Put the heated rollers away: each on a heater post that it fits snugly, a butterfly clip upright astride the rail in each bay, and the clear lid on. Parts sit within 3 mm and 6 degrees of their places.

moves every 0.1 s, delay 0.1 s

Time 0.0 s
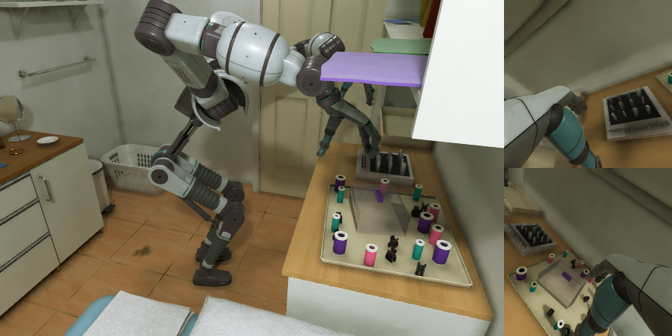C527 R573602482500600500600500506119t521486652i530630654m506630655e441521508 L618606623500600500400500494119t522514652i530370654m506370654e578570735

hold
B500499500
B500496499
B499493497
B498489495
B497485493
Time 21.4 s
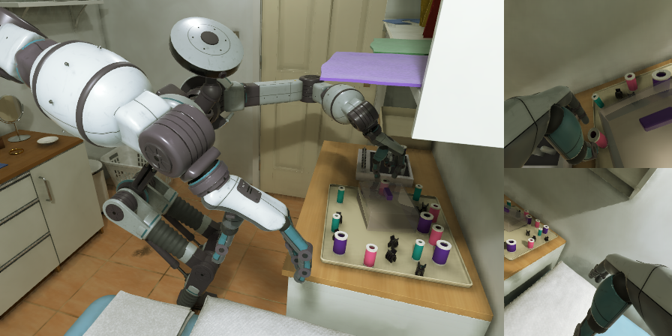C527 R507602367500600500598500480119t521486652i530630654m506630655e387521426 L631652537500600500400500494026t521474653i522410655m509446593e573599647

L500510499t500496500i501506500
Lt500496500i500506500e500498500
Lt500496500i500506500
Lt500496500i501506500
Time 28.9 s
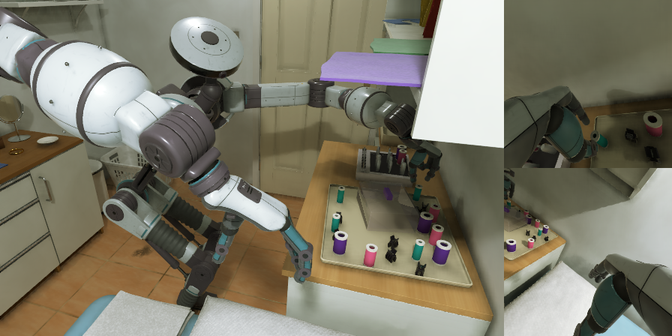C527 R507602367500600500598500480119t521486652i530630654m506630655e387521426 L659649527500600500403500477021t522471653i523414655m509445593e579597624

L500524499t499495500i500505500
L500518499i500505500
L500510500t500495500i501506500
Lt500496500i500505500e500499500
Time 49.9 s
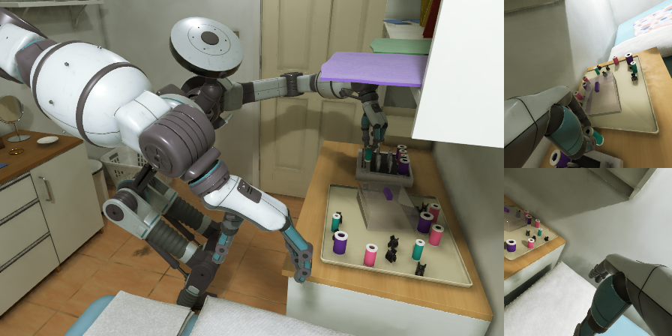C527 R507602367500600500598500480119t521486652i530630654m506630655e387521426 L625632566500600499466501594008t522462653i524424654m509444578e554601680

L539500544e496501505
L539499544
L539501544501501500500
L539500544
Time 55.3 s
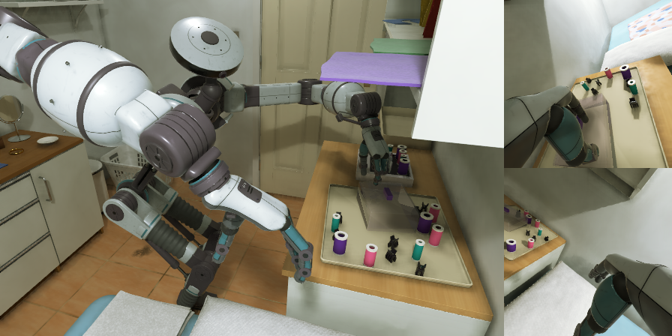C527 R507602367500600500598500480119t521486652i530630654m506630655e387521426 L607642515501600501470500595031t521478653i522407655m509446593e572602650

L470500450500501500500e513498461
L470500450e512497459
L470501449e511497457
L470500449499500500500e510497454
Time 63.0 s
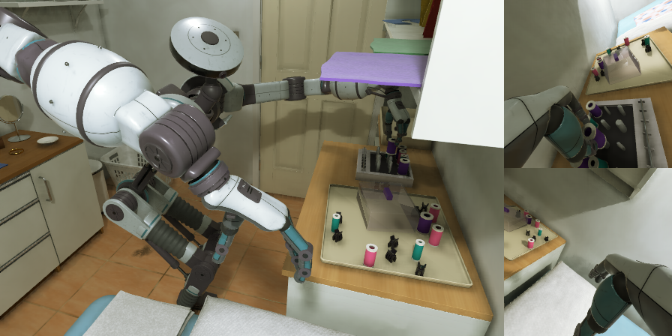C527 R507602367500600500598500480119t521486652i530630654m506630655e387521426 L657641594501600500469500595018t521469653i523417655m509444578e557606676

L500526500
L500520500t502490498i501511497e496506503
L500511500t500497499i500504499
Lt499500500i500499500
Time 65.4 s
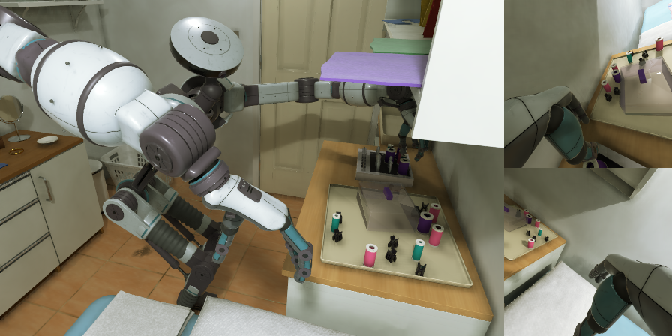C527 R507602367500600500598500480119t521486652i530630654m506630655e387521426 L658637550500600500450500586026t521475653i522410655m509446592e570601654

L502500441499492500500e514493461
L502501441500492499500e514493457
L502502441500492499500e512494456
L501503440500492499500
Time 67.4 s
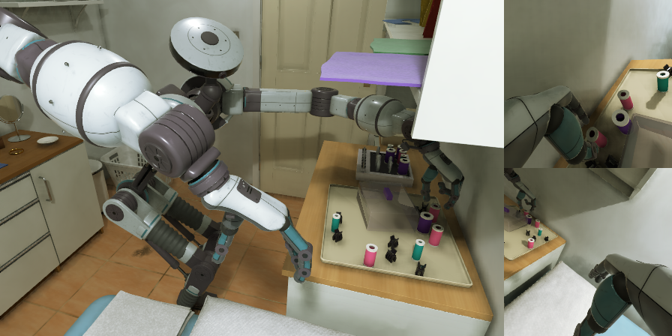C527 R507602367500600500598500480119t521486652i530630654m506630655e387521426 L659655494500600500428500570023t521473653i522413655m509446592e581604610

L500509500t500496500i501506500
Lt500496500i500506500
Li500506500
Lt500496500i501506500
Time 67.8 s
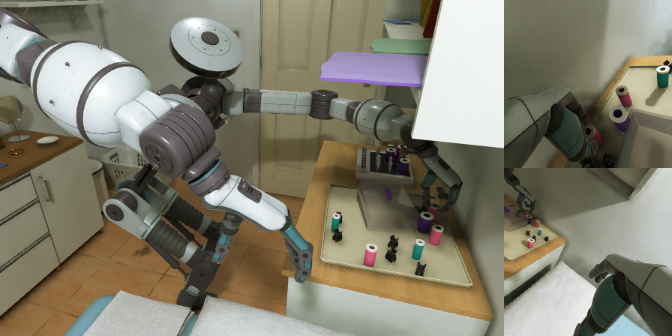C527 R507602367500600500598500480119t521486652i530630654m506630655e387521426 L659657494500600499428501570015t521468653i523420655m509446592e581606610

Lt500498500i500504499
Lt500492498i501508497m500500497
Lt501487497i502513496m500501496
Lt501486496i502513496m500500496
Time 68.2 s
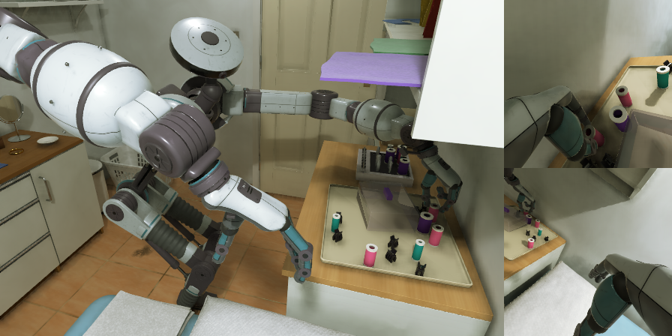C527 R507602367500600500598500480119t521486652i530630654m506630655e387521426 L659657494500600499428501570014t521468653i523422655m509446591e581605610

Lt502485496i502514496m500500496
L500494500m500500496
L500484500t502486497m500500496
L500469503500496500500m500500496e500481503
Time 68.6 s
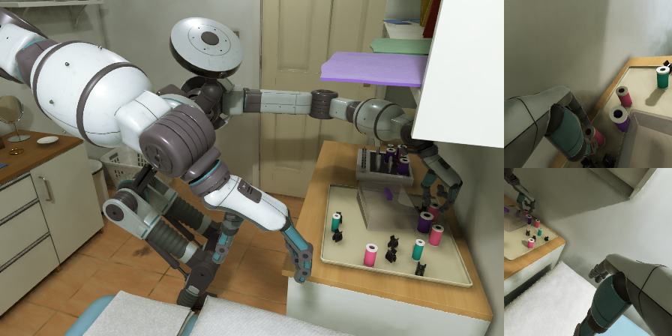C527 R507602367500600500598500480119t521486652i530630654m506630655e387521426 L659655494500600499428501570013t521467653i523422655m509446585e581604610

L499458510500489500500e500472508
L498453522500484500500m500500496e499469517
L498459534500482500500e497474527
L498468544501482500500e495478533
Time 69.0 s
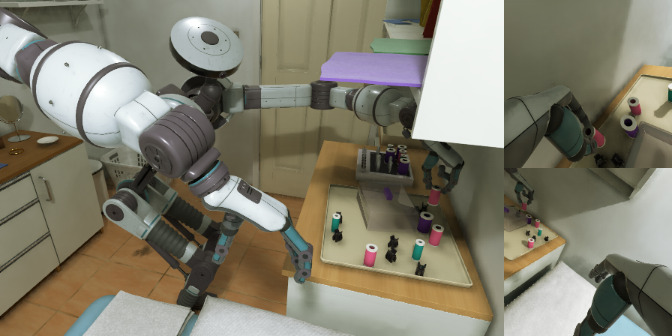C527 R507602367500600500598500480119t521486652i530630654m506630655e387521425 L658640500500600499418501557013t521467653i523422655m509446581e581596614

L498477551501482501500m500498498e493484538
L497484554500483501500e492489540
L496491556500482501500e491492540
L496495556501482500500e489494540
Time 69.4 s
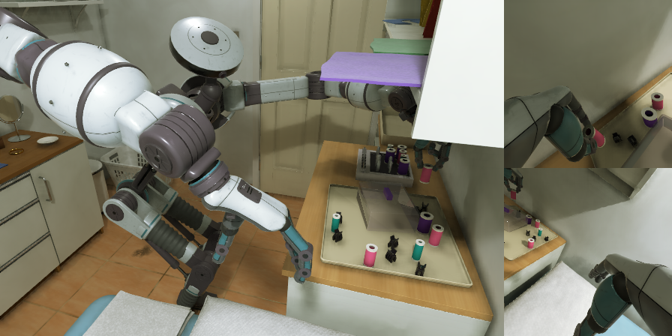C527 R507602367500600500598500480119t521486652i530630654m506630655e387521425 L657631523500600499405501532014t521467653i523422655m509444578e577589633

L497497556501482500500e489497537
L497499556501483501500e488496535
L497501557501482501500e486498536
L496501557501482501500e486499534
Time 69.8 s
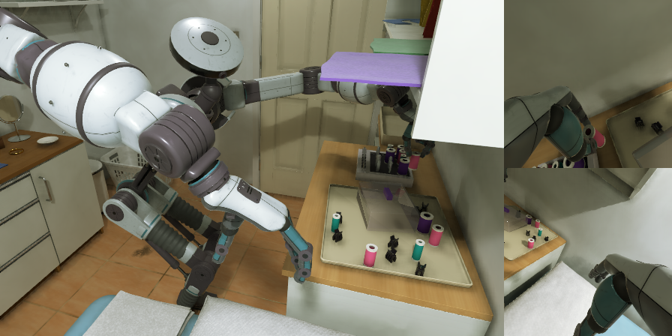C527 R507602367500600500598500480119t521486652i530630654m506630655e387521425 L656630543501600499401501511014t521467653i523422655m509444578e574588645

L496502557501482501500e486500532
L497502557501482501500e485500531
L497501557501482500500e484498530
L497504553501484500500e485501527
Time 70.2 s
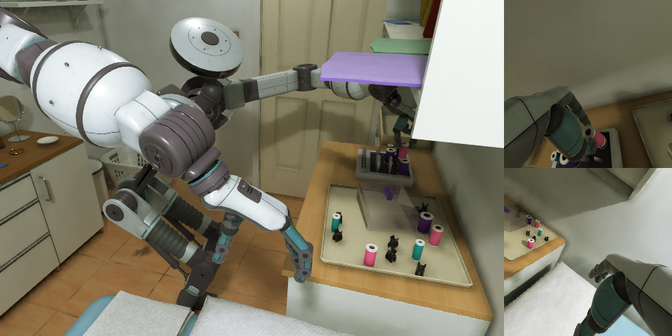C527 R507602367500600500598500480119t521486652i530630654m506630655e387521426 L655630565501600499401501486014t521467653i523422655m509444578e568587659

L497506547501486501500e486502524
L498509535501490501500e490505517
L499510521e494504510
L500510509e497503505
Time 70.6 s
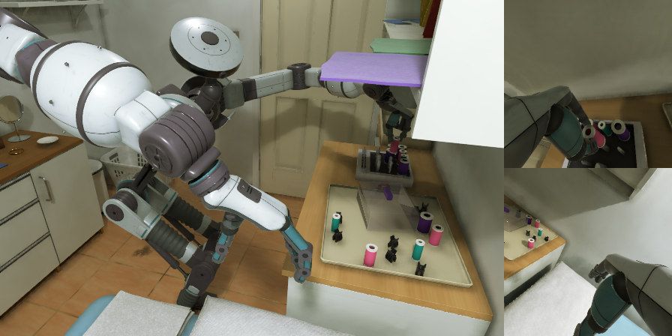C527 R507602367500600500598500480119t521486652i530630654m506630655e387521425 L653632583501600500405501469014t521467653i523422655m509444578e562588669

L500509502
L500506500
hold
hold
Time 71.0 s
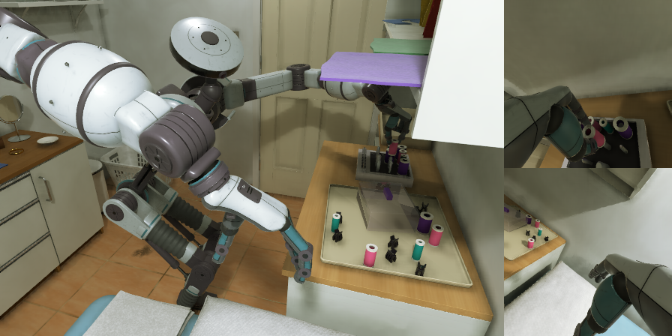C527 R507602367500600500598500480119t521486652i530630654m506630655e387521426 L653636584501600500405501469014t521467653i523422655m509444578e561590670

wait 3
L500505500
L499510499500500501500
L499514500
L500515500
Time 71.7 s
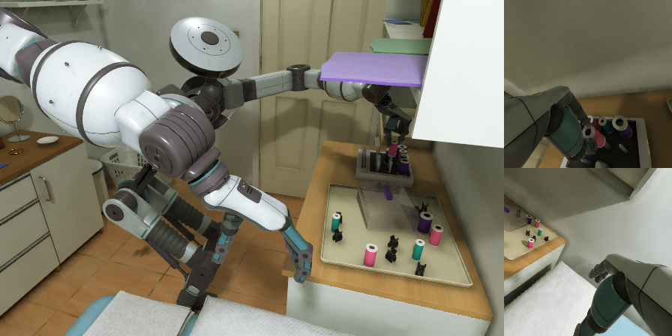C527 R507602367500600500598500480119t521486652i530630654m506630655e387521426 L653637584500600500405500469014t521467653i523422655m509444578e561591670

L501521500
L500526500e499509502
L500526500e499509502
L500519500t502489498i502510498e499506502
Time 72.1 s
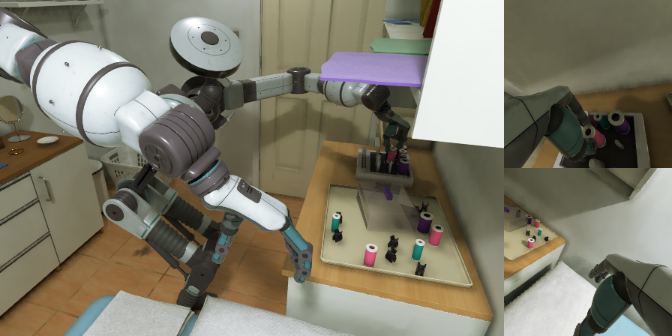C527 R507602367500600500598500480119t521486652i530630654m506630655e387521426 L653646584500600500405500469014t521467653i523422655m509444578e561594670

L500511500t501496499i501503499
L500504500t500501500i500500499
L500501500i499500500
Lt500501500i499500500
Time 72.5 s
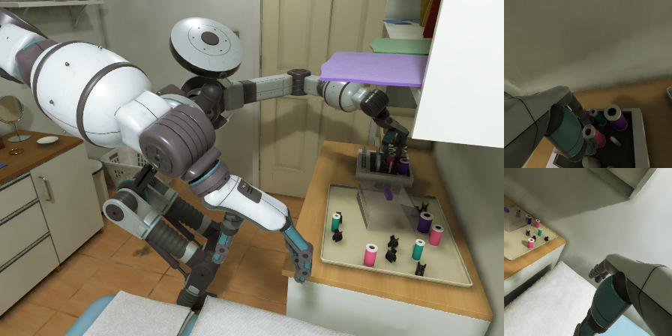C527 R507602367500600500598500480119t521486652i530630654m506630655e387521426 L653651584500600500405500469015t522468653i524421655m509444578e561596670

Lt500501500i500499500
Lt500503500i500497500
Lt500505500i499493500m500501504
Lt500503500m500502509
L500499500t500499500i500498500m500502509
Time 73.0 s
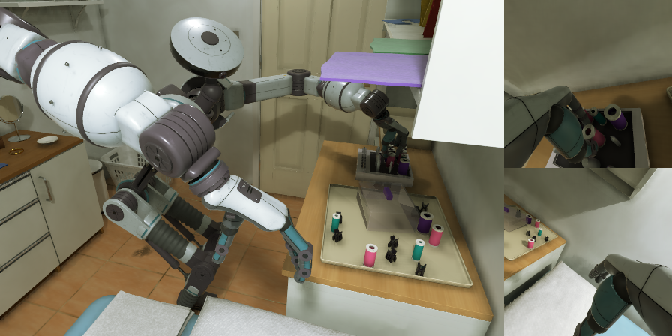C527 R507602367500600500598500480119t521486652i530630654m506630655e387521426 L653651584500600500405500469021t521472653i523417655m509444579e561596670

L499490496i500499500m499500509
L498480491
L495475474500502500500m500500503
L492479457500505500500i500501500m500500502e514488476
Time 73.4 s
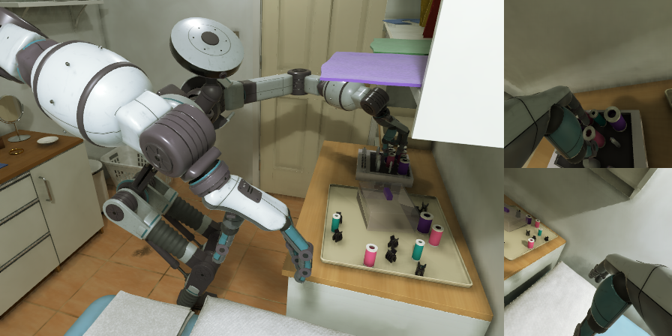C527 R507602367500600500598500480119t521486652i530630654m506630655e387521426 L653647582500600500405500469021t522471653i522413655m508446591e562595670

L489485445500506500500i500501500e518489468
L488490442500506500500e518493466
L488495441500506500500e518496463
L489496441500506500500e517497462
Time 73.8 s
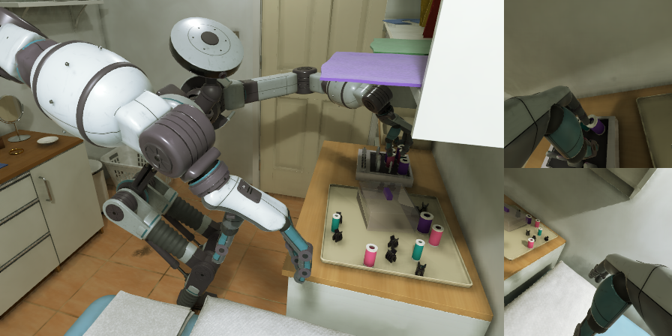C527 R507602367500600500598500480119t521486652i530630654m506630655e387521426 L648641560500600500403500477021t521471653i523413655m508446592e570591655

L488498441500506500500e516499461
L488501441500506500500e515498459
L488500441500505500500e514499457
L488500441500505500500e512498457
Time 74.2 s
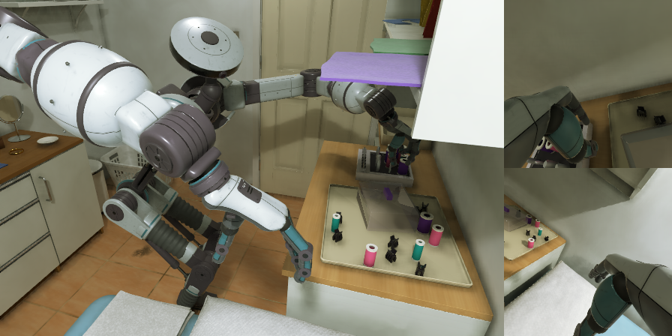C527 R507602367500600500598500480119t521486652i530630654m506630655e387521426 L644640536500600500401500485021t521471653i523413655m508446592e576590638

L488500441499506500500e511500455
L489499441499506500500e509498454
L488500441500506500500e507500454
L487500441500506499500e505498454
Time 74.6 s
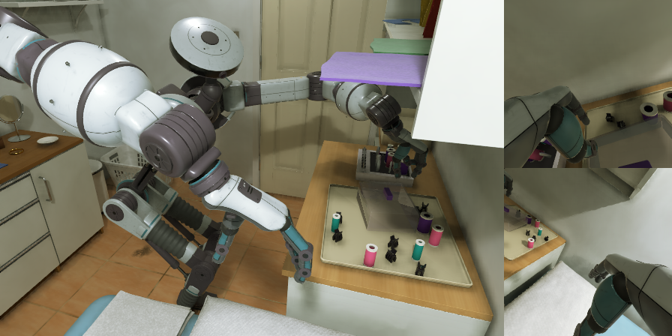C527 R507602367500600500598500480119t521486652i530630654m506630655e387521426 L640640515500600500400500491021t521471653i523413655m508446592e579589624

L488500441499506499500e504500452
L488500441499506500500e502501451
L488500441500506500500e499501451
L488500441500506499500e497500449
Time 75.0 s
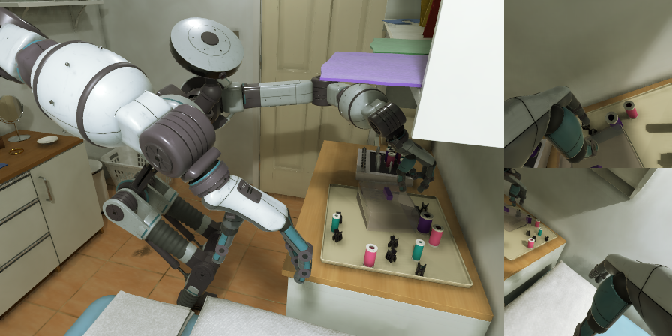C527 R507602367500600500598500480119t521486652i530630654m506630655e387521426 L635640491499600500400499500021t521471653i523413655m508446592e581589604

L488502442499506499500e495500451
L488504442499506500500e493502451
L488505442499506499500e491502450
L488511444500505499500
